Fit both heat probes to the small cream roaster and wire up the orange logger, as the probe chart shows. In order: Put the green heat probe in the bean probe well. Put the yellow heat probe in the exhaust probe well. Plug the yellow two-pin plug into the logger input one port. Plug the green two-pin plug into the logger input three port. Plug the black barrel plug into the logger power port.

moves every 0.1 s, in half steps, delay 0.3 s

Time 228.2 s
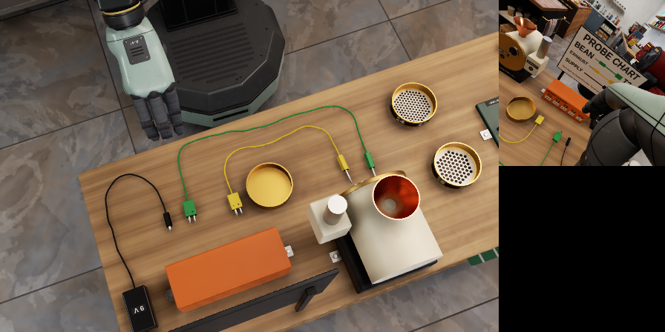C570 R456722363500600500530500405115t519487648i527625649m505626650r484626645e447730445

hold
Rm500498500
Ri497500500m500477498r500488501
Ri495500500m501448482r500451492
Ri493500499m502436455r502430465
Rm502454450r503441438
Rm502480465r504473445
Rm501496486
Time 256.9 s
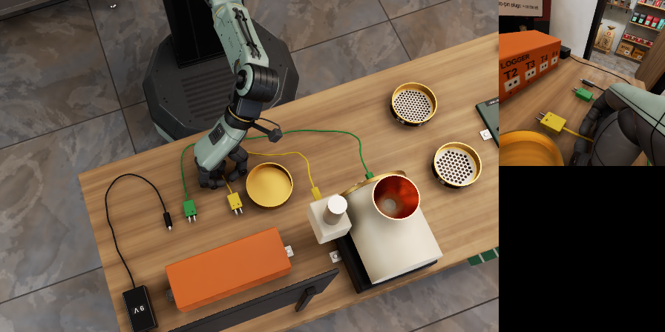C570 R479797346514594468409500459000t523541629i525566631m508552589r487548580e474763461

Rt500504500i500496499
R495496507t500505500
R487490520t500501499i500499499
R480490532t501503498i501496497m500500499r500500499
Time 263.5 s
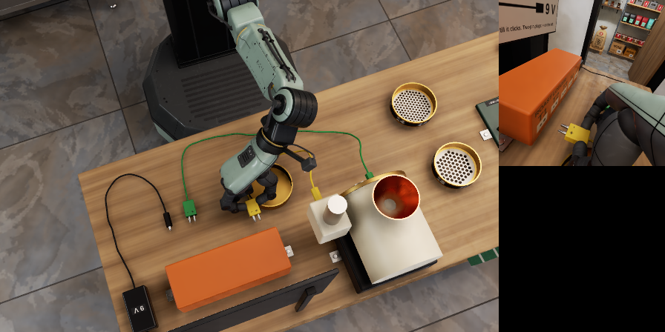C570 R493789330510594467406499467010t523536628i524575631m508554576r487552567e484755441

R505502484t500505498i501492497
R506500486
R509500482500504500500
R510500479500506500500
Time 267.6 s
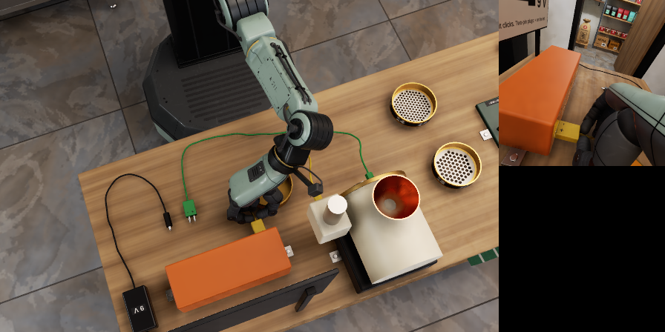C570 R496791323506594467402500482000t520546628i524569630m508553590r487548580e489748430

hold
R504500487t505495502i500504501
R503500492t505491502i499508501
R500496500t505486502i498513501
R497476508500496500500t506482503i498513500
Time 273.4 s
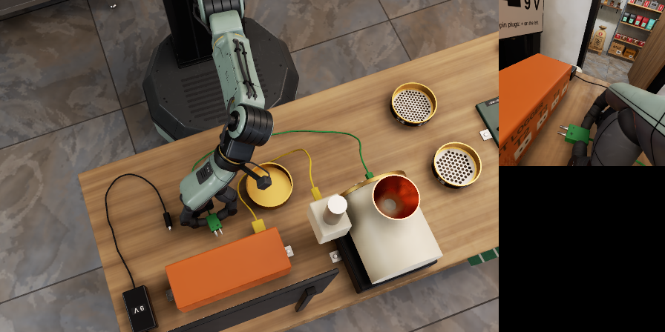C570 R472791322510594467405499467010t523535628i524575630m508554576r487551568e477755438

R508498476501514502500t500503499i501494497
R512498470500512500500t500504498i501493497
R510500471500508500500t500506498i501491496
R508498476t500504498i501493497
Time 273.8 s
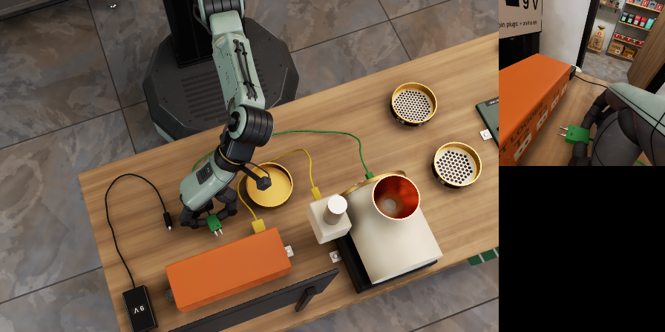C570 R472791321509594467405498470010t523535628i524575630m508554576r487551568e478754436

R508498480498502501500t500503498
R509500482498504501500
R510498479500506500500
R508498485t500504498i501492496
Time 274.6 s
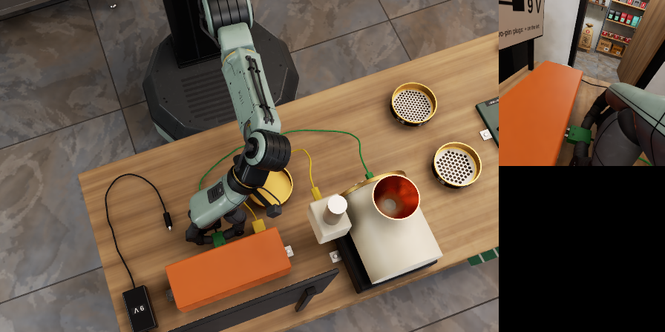C570 R476790312505594466402498479009t521536628i524575630m508554576r487551568e482746425

R501500497t501502499i501496499
R499500498t500499500i500501500
hold
R500500500t500498500i500501500
R495500512502500499500i500501500
R492502524t501498500i500501500
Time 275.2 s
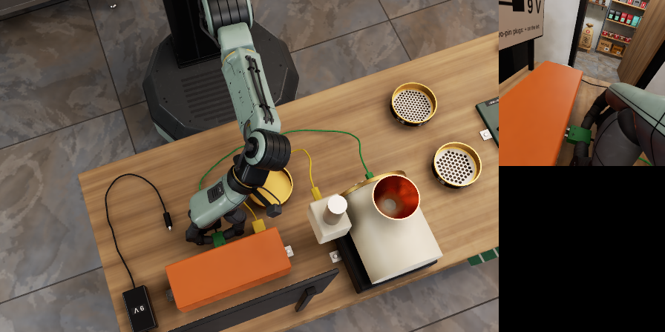C570 R476790312505594465402498479010t521536628i524576631m508554576r487551568e482747425

R491502527501498497500
R491502522501496497500t500499500
R495502512t500501500i500502499m500499504r500499504
Ri500501500m500499507r500499506
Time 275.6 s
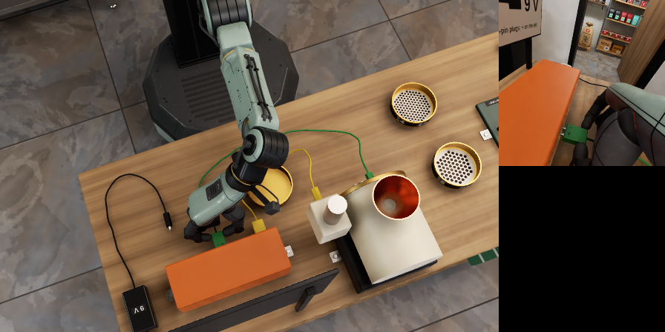C570 R475791315506594466402499479013t521533628i524578631m508554576r487551568e480749429

Rm500501508r500499506
Rm500500507r500499506
Rt501501501i500498500m499500507r500498507
Rt501504501i500495500
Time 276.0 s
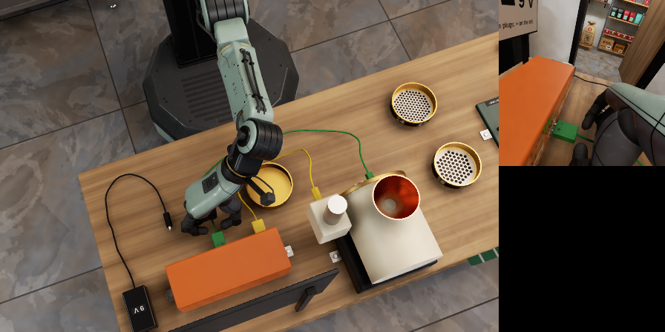C570 R474791317507594467403500477013t521534628i523579630m508553581r487550572e480750430

Rt500508501i500495500m500500503
Rt500509500i500495500
Rt500503500i501495500
Rt501499500i501495500
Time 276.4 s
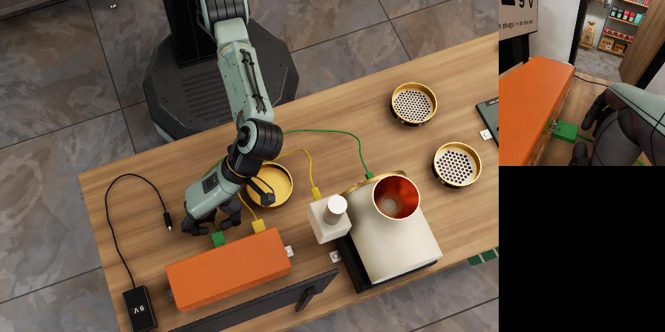C570 R474791317507594467403500477011t522535629i523577631m508553589r487548579e480750430

Rt500498500
Rt500502500
Rt500501499i500498499r500500499
Rt500504498i500496498m500500498r500500498
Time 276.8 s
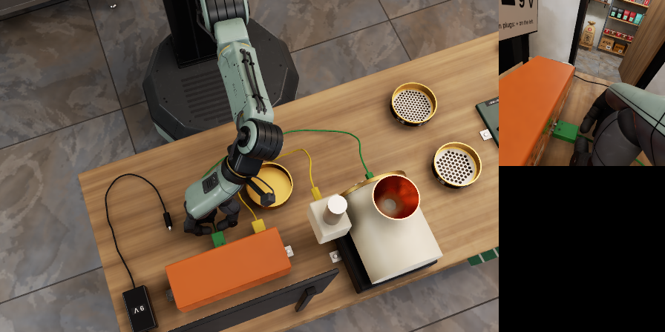C570 R474791317507594467403500477001t522541629i524571631m508553590r487548580e480750430

Rt500502500i499500500m499500500r500501500
R504500491t500502500i500499500r500501500
R508500480t500500501i500502501m500500501r500500501
R507500479
R510498479
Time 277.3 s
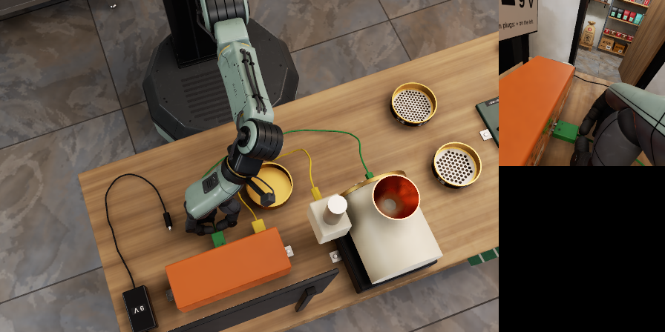C570 R474791317507594467403500477000t522544628i525567630m508553588r487548579e480750430

R508500485t502499501
hold
hold
R503500492500500500500t503494502i499505501
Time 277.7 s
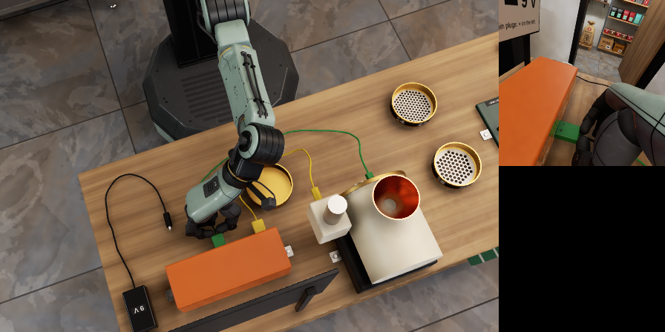C570 R474791315507594467402500478000t521545628i525569630m508553589r487548580e480749428

R500496500t503489502i498509500
R495478507500496500500t504484503i498514500
R491458513500492500500t504483501i499509500
R474460520502486499500t503488500i500503500
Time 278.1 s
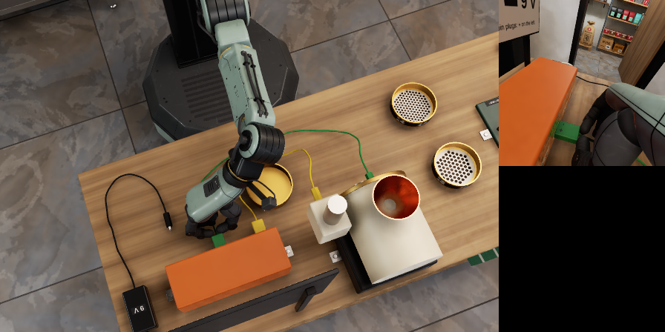C570 R474791315507594466402500478000t521544628i524571631m508553589r487548580e480749428

R453476523502484499500t499500499
R436490528t497505499i500499500
R420498533500500500500t498506499
R415504536500504500500
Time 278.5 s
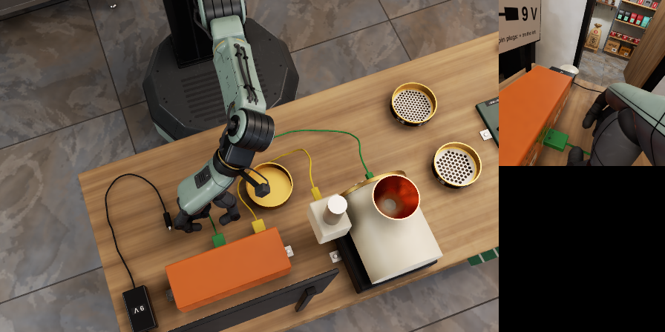C570 R470784319510594468405500470023t525525630i523581631m508553589r487548580e478751432

R419508536500504500500
R437520527500504500500
R463530516
R484522508
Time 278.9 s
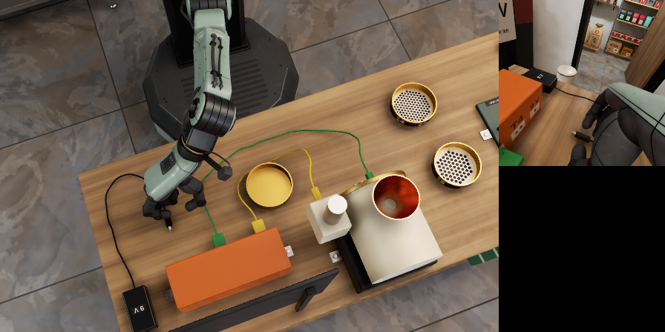C570 R453784326511594468405500470016t523532629i523581631m508553589r487548580e471756439

R496508502
hold
hold
R504518485499500503500
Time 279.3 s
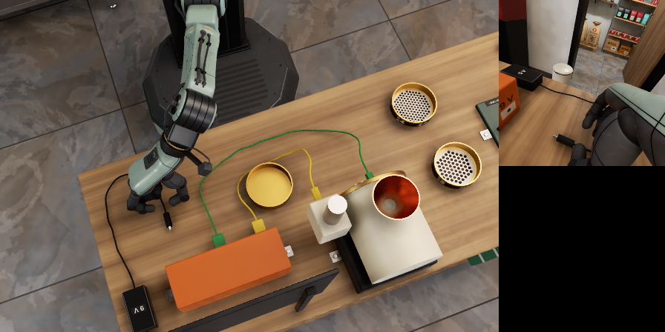C570 R446788329511594467404501471016t523532629i523581631m508553589r487548580e468758444

R506538472
R507542479
R505534493
R502518499
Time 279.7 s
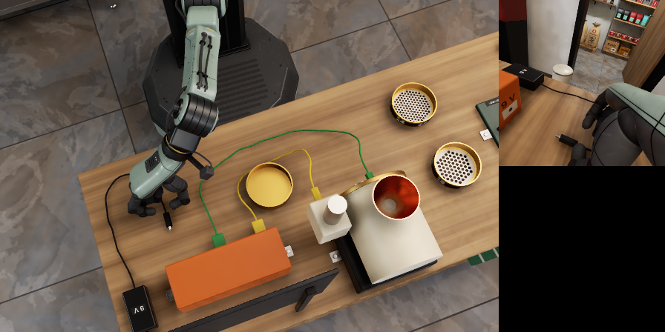C570 R446791327509594467404499471016t523532629i523581631m508553589r487548580e468758443

hold
Rt499499500
Rt499498500i500499500
Rt500501499i501497499m500500499r500500499
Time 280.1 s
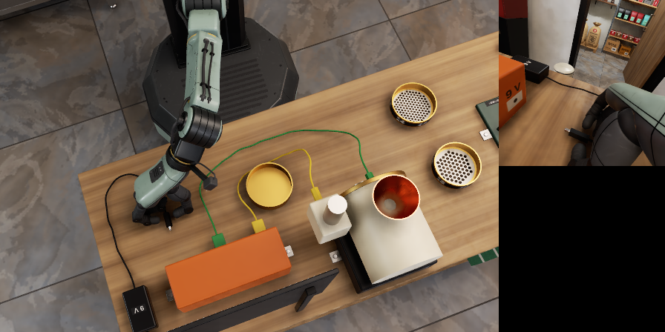C570 R447797325509594467404499471016t523532629i523581631m508553589r487548580e468757442

Rt500503499i501495498m500500496r500500496
R500496500t500504499
R502478495t500505499i500495499m500500496r500500496
R504460485500498500500t500505499i500495499m500500496r500500497
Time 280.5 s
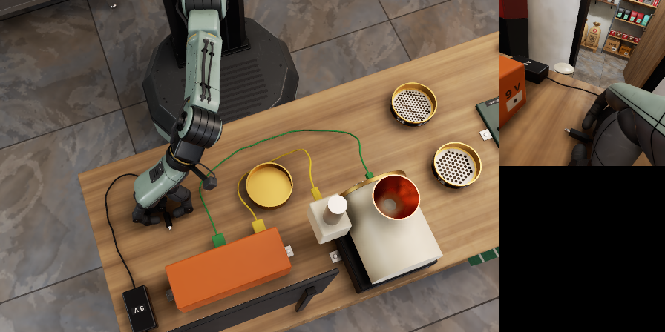C570 R447797325509594467404499471015t522532628i523579630m508553589r487548579e468757442

R512460465504494500500t500500502i500500502m500500504r500500504
R517474449507492501500t500502502i500498502m500500506
R516492447508494503500t500502502i500497502
R513504462505498502500t500504500
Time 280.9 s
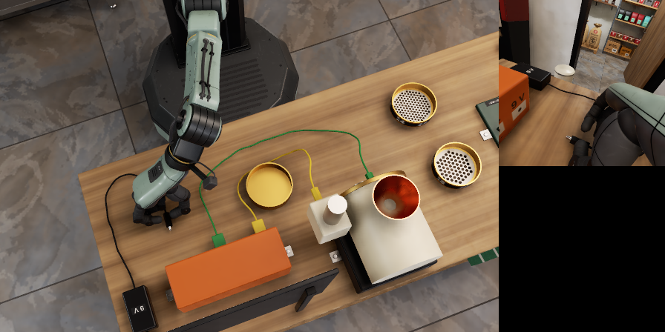C570 R448790321510594468405500469006t522538627i524573629m508553584r487548575e468755437

R507502483t500504500i501495500
R501498497t500504500i501495500
Rt500504500i501495500
Rt500504500i500495500
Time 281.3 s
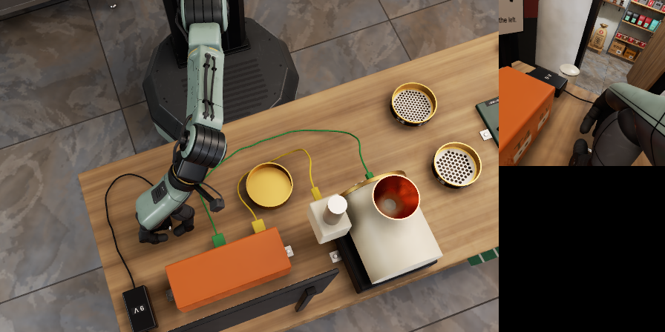C570 R451790313510596473406500467003t522540629i524570631m508553590r487548579e469750429

Rt500501500i500499500
R496488511t500497500i499507500
R492468529497502499500t500492500i499512500
R485468550495506498500t500489501i498513499
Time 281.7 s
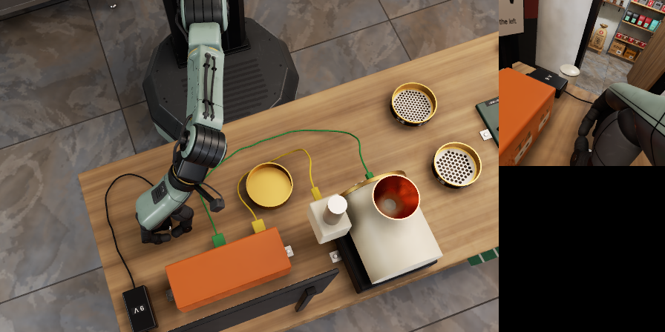C570 R451790313510596472406500467000t522544629i525564631m508553590r487548580e469750428

R478484569495508498500t500491500i499510500
R478506564496506497500i499505500
R486526545497504499500t500498499
R494526523
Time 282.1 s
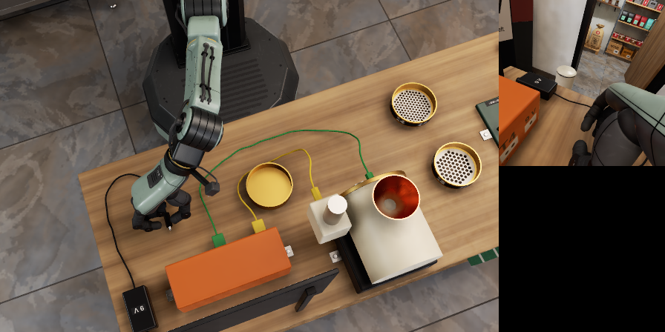C570 R448784321510595469405500469010t522535630i524577630m508553590r487548580e469753433

R497512508
hold
hold
R501504497
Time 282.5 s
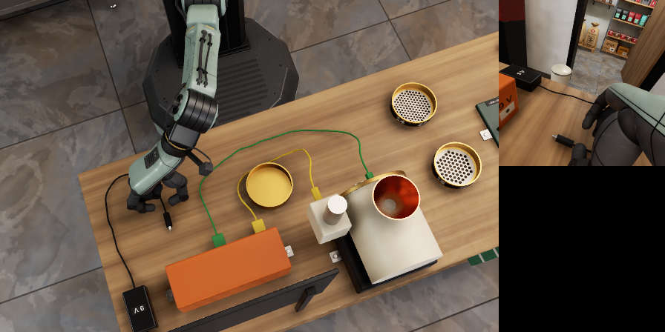C570 R445788330509594467404500472015t522532629i523580631m508553590r487548580e468758444

R505520484
R511534472499498498500
R509538478
R503534492
R500518500
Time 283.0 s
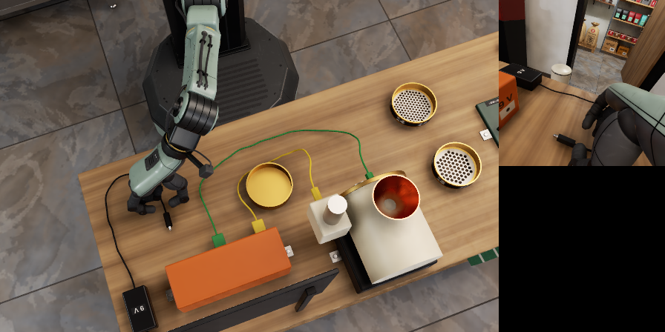C570 R446790328509594467404500472015t522532629i523580631m508553590r487548580e468758443

hold
hold
hold
Rt500502500i500498500
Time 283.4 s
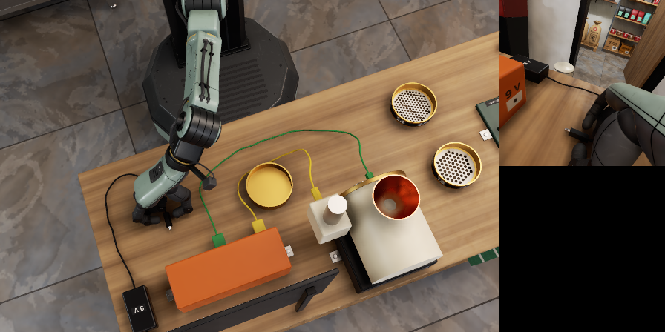C570 R447797325510594467404500471015t522532629i523580630m508553590r487548580e468757442

Rt500505500i501495500
hold
Ri501495500
Ri500495500
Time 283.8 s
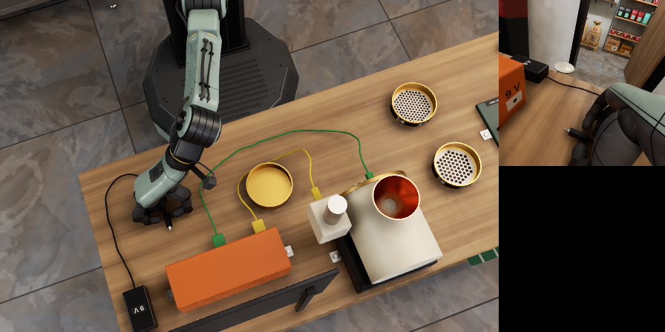C570 R447797325510594467404500471015t522533629i523580630m508553590r487548580e468757442

Rt499501500i500495500
Rt499502500i500495500
Rt500503500i501495500
Rt500503500i501495500
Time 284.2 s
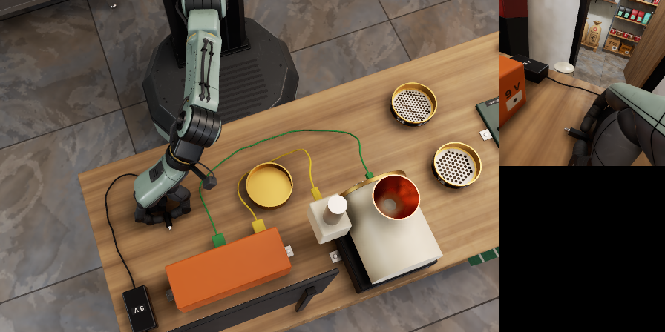C570 R447797325510594467404500471007t523537629i524573631m508553590r487548580e468757442

Rt500504500i500495500
Rt500502499i500497498m500500499r500500499
Rt500503498m500500497r500500497
Rt501505498i501495497m500500496
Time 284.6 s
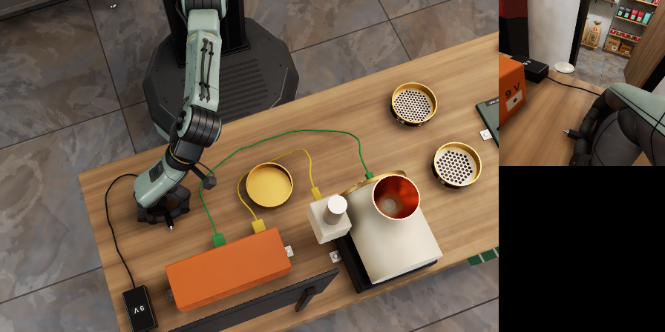C570 R447797325510594467404500471002t522539629i525568631m508553590r487548580e468757442

Ri501496499m500500496r500500497
Rr500501498
hold
R501500497
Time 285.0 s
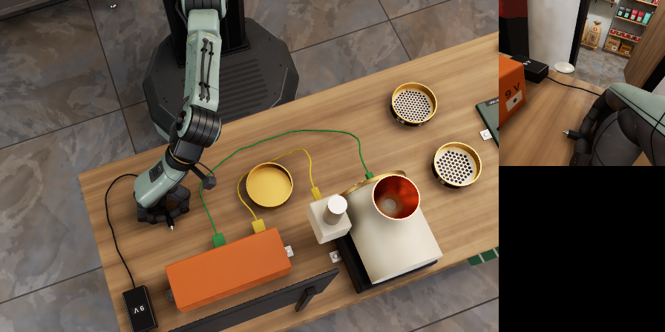C570 R447797325510594467404500471001t522540628i525567630m508553587r487549577e468757442

R503486496
R504468489501498502500
R510462466501494502500t500505498i500495498m500500499r500500499
R515466445505492502500m500500497r500500497
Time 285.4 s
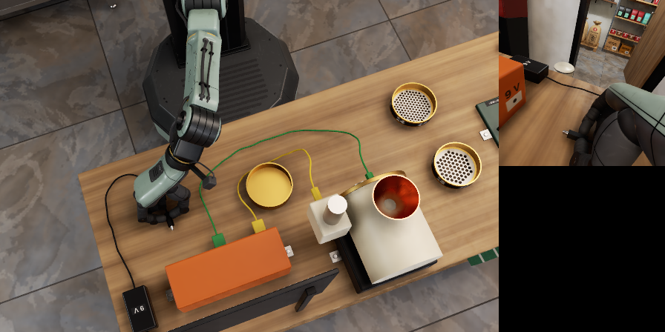C570 R447796325510594467404500471000t522541629i525566631m508553585r487549575e468757442

R516484443508494503500m500500496
R515502454508498503500t501506498i501494497m500500496r500501497
R509506478t501507497i502493496m500500496r500501497
Rt501508497i502492496m500500497r500501497
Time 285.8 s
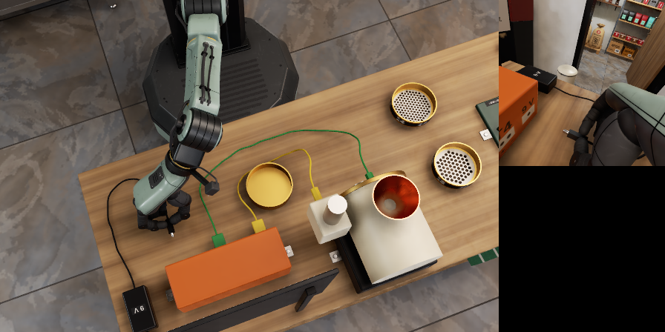C570 R449790319510595469405500467000t522541629i525566631m508553583r487550574e469753434

Rt500507497i501493496m500501497r500501497
R500498500t500505498i500495497
Rm500501498
hold
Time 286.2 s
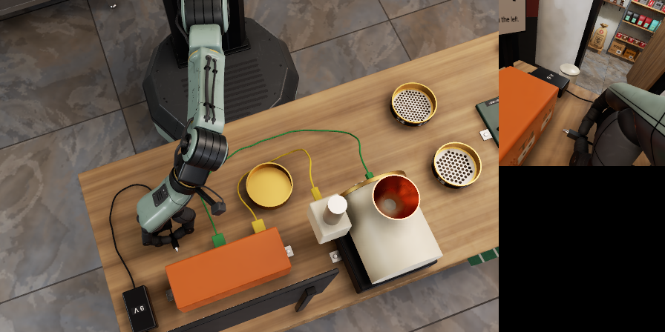C570 R451790313510596473406500467000t523541629i525566631m508553578r487551570e470749427

R502500490t501507497i502493496
R505498475
R509498464501498502500
R509500469t501508496i501492495
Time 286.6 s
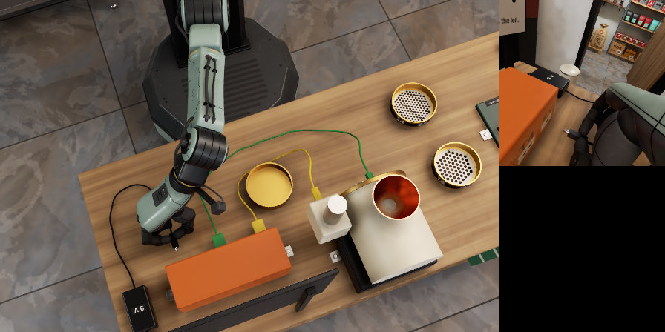C570 R451790312510596473406500467000t522541629i525566631m508554576r487551568e470749427

R508500476500500500500
R509498482500504500500r500501499
R510498484500506500500t501507497
R509498482500506500500t501509496i501491495
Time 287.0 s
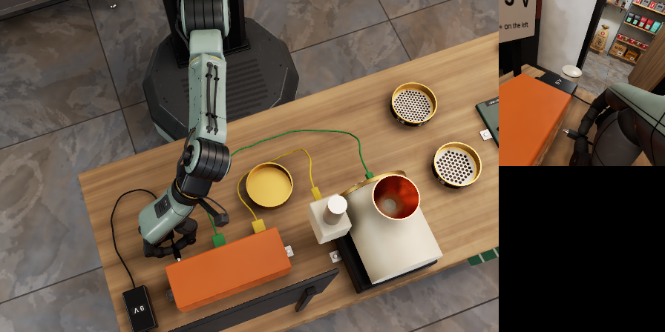C570 R453790306509596474406499466000t523541629i526566631m508554576r487551568e470745421

R509498482500506500500t503510496i502489494
R506498486t503512495i502488493
Rt504513494i503487491
Rt504515493i503485490
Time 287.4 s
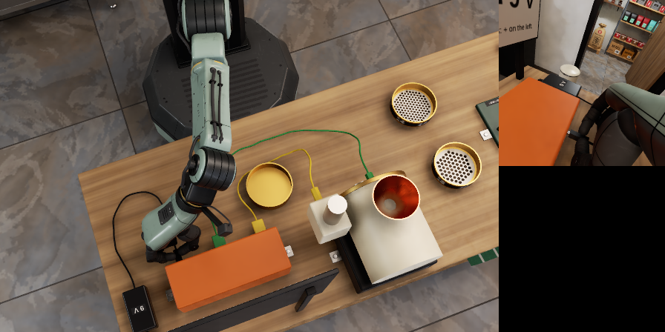C570 R454790303508596474405500470000t520542628i525566632m508554576r487552567e472741416

Rt505515493
Rt503509496i502491495
R500500496t500501500i500499500
R501502497497502499500t499499500i499500500
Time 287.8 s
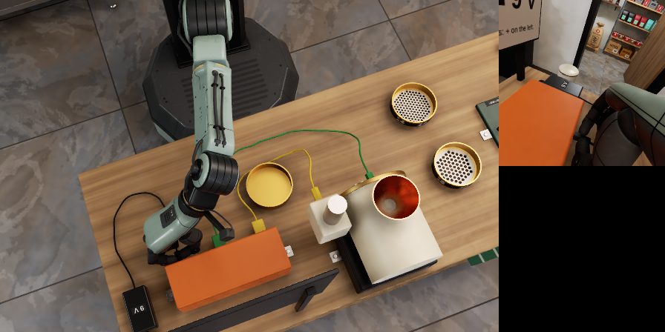C570 R455790302508596474404500471000t520542628i525566632m508554576r487552567e472740416

R502506499495506498500t500499500i499501500
R502510499492508497500t500498500i499501500
R503512501492510497500i499502500
R503510501495508498500t500494500i499505499
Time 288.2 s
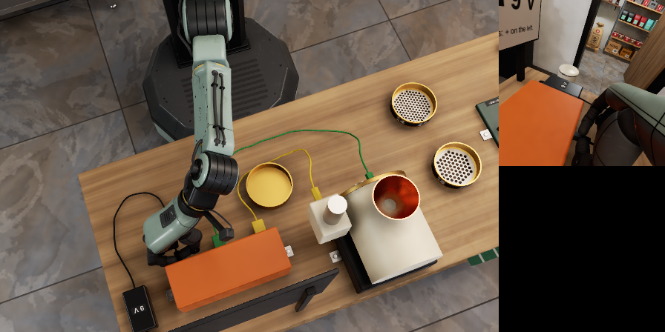C570 R455790302508596472404500472000t520541629i525567632m508554576r487552567e472740416

Rt502494500i499509499m500499506r500498505
Ri499508498m500498509r500496508
R500500500498500501500t502500500i500503499m500498509r500497509
Rt501503500i500499500m500500507r500499507
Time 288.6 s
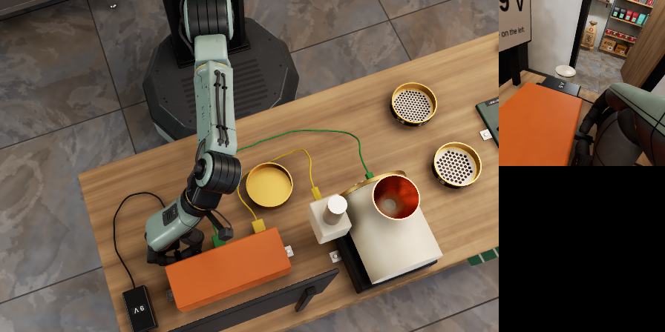C570 R455791301508594467403500478004t520539628i524569632m508554576r487552567e473741417

Rt500504500m500500505
Rt500503500i500498500r500500503
Ri500498500m500500502
Rt500502500i500495500
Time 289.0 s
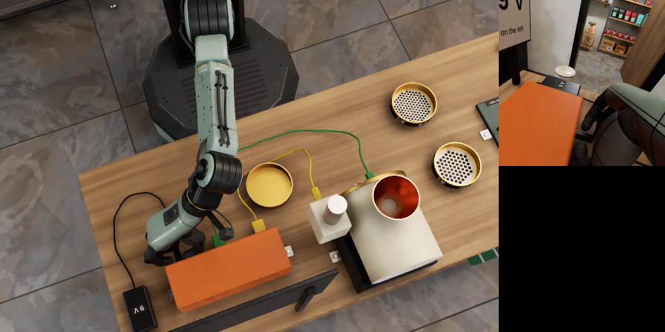C570 R455792301507594466403499478009t522536628i524576630m508552586r487549577e473741417

Rt500502500
Rt500503500i501495500
Rt500498500i501495500
Rt500501499i500498499
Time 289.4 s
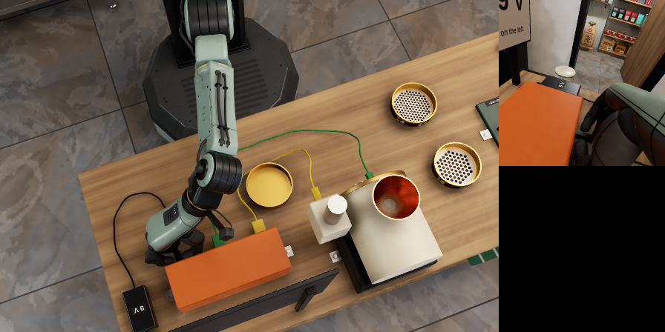C570 R455792301507594466403499478004t522539629i524572631m508552589r487549580e473741417

Rt501507497i501494496m500500497r500500497
Rt502513494i502490493m500499496r500500496
R502500499t502514493i503489493
R502500495t501514494i502488494m500500496r500500497
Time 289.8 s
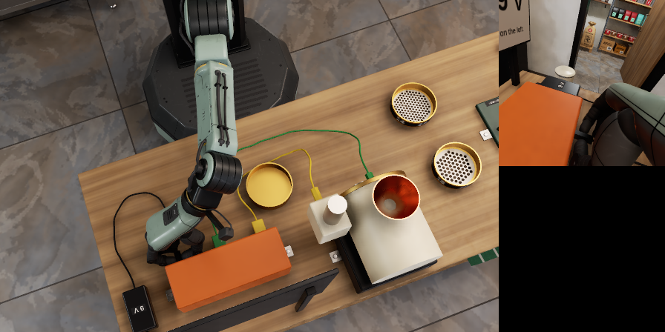C570 R455792301507594466403499478003t522539629i524569631m508552589r487549580e473741417

R504498489m500500496r500500497
R506498486t502512495m500500496r500500497
R506500486m500500496r500501497
Rm500500496r500501497
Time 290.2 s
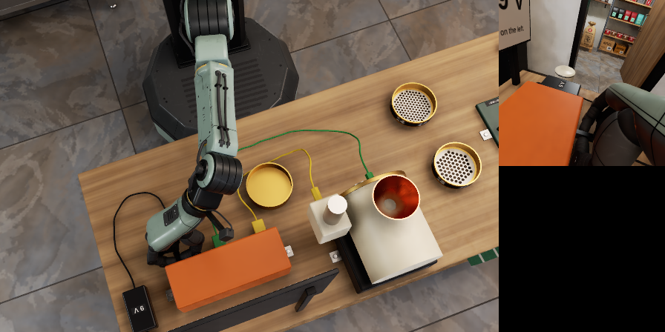C570 R455792301507594466402499478000t521542627i525568630m508552584r487549575e473741417

hold
Rt505512495m500501497r500501497
hold
R503502492t503507498i501493497m500500499r500500499
